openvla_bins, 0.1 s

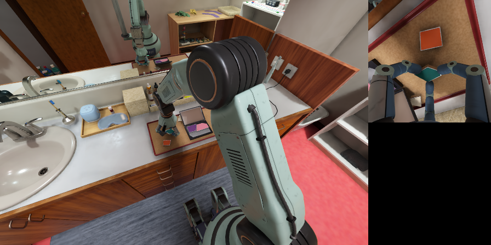R -80 53 738, 1 62 78, -77 -50 41, 35, tips 0 -26 132, 22 13 132, -22 13 133. Base. Camera 638, 0 -62 -79

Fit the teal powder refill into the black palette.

134 127 125 132 127 129 36 128 128 128 128 128 128 128 128 128 128 128 128
